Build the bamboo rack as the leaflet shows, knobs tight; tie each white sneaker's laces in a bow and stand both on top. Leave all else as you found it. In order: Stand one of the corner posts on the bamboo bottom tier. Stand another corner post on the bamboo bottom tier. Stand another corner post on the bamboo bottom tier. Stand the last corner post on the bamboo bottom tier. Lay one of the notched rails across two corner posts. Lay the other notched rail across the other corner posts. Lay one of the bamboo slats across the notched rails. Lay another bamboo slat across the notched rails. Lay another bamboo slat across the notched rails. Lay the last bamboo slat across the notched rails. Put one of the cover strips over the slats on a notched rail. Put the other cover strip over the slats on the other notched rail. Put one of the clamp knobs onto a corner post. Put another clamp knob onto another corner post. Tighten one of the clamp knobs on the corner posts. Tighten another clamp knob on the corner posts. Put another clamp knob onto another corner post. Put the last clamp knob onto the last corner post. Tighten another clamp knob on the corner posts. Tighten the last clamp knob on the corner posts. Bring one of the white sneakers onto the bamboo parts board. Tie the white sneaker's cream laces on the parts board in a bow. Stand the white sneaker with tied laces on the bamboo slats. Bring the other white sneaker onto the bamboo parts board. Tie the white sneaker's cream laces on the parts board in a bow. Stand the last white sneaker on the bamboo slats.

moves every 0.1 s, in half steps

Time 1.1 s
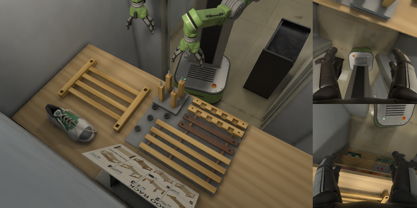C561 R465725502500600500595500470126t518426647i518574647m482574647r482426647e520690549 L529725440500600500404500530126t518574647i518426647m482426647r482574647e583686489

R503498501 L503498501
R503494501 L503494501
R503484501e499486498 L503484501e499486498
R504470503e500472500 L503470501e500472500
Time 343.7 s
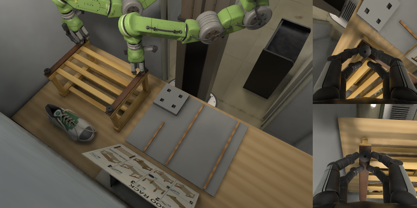C561 R392704459500600500587500451025t518480647i518521647m482510644r482491644e461669477 L469704411500600500503500400024t519520647i518480647m482487645r482514645e544658424

R491498514500618500500i500492498m500502501r500498501 L509498518500618500500r500498499e505502504
R495498516500618500500t500506498m500501500 L513498516500618500500t500495498i500509497e507504505
R498498517500614500500t500508497i500489496m500498499r500502499 L514498513500614500500t499493498i500510497m500503499r500497499e509506504
R502498512500590500500m500497499 L514498509499590498500e508500503
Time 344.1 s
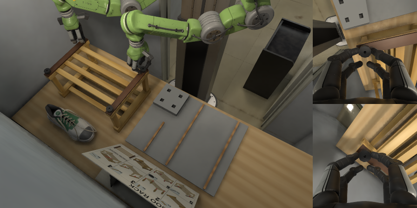C561 R390704463500600500511500401024t518481646i518520646m482511644r482489644e460669478 L471704415499600500420500440024t519520647i518480647m482488644r482512644e546659425

R503498510500562500500t501506498i500491497m500499500r500501499 L510498506499562498500e505500502
R504496507500548500500i500492498m500501500 L509498504500548500500e503504501
R504496507500544500500t501507498i500491497m500501500 L508500503500544500500t499494498i500508497m500499500r500501500
R505498506500542500500t501508498i499490497m500499500r500501500 L510500502500544500500t499495498i500507498m500498501r500502501
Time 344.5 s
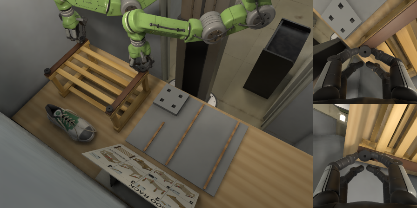C561 R390704464500600500471500404024t518481646i518520646m482511644r482490643e460669478 L473704416500600500403500476024t519520647i518480647m482490644r482510644e547660426

R505498506500542500500i499489496m500497499r500503499 L510498502500544500500m500497501r500503501e504502500
R507498505500542500500r500502499 L510498502500542500500m500498501r500502501
R507498505500544500500t500507498i499490497m500500499r500500501 L510500502500542500500t500493498i500509497m500501500r500499500
R507498505500544500500t501506498i499492498m500503501r500498501 L511500503500544500500t500492497i500510497m500503499r500497499
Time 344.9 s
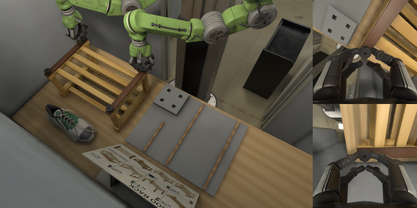C561 R390704465500600500443500418023t518480647i518520646m482508643r482492643e461669479 L474704415500600500400500507023t519520647i518481646m482488645r482513645e549659426

R507498505500544500500t501506498i499494499m500504502r500497502 L511498503500544500500
R509498504500544500500t501505498i499495499m500504502r500496501 L512498505502542499500i500508497
R509498504500544500500i499495499e518466504 L511498503502542499500t499494498i501507498m500499500r500501500e499516498
R511498503500542500500i499494498 L510500502500544500500
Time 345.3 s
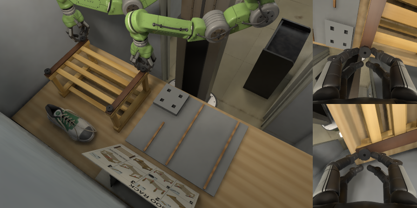C561 R391704467501600500421501439024t518480647i518521647m482513645r482488645e463667479 L475704415500600500407500537023t519519646i518480647m482490644r482510644e550660426

R509498500498542501500i499493498r500500499 L511500499500544500500i501509497
R511498499498544501500t501507498i499492497m500498499r500502499 L510500497500544500500i501510497e503500501
R510498497500544500500i499491498m500497499r500504499 L509500495500542500500t499494498i501512496m500501499r500499499e502504499
R510498497500540500500t501510497i499490497m500495498r500505499 L507500496500540500500t499493498i501512496m500503499r500497499
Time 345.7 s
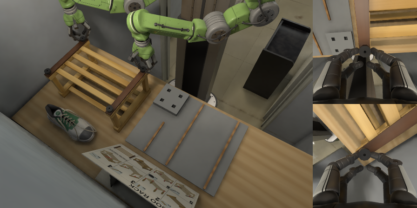C561 R393704467500600500406500467023t518480647i518520646m482512644r482489644e464667480 L477704415500600500423500564024t520520646i518479647m482489644r482511644e551661426

R508498498500536500500i498490497 L507500496500536500500t499491497i501513495m500503499r500497499
R506498499500524500500t501508497i498492497m500499499r500501499 L506500499502524499500t499490497i501515495m500504499r500496499
Rt501507498i498494498m500503501r500497501 Lt499491497i501513495m500502499
Rt501506498i498496499m500505502r500495502 Lt499492497i501512496m500500501r500500501
